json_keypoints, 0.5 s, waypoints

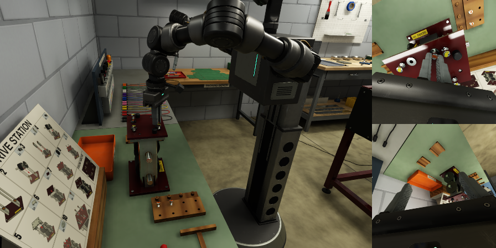R 455 -333 1122, 25 40 -88, -85 53 0, 100. L 569 178 1032, 0 0 -100, 57 82 -1, 12. Camera 667 950 1394, -24 -87 -43, -97 24 4
{"right": {"points": [424.4, -381.5, 1228.1, 505.1, -365.4, 1122.3, 404.0, -301.5, 1122.5]}, "left": {"points": [569.8, 178.7, 1151.9, 578.3, 191.1, 1031.8, 560.2, 165.2, 1032.0]}}

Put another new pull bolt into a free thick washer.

{"right": {"points": [424.4, -381.2, 1228.2, 505.2, -365.3, 1122.4, 404.1, -301.3, 1122.5]}, "left": {"points": [570.4, 179.4, 1147.8, 574.1, 187.7, 1027.7, 565.5, 169.7, 1027.9]}}
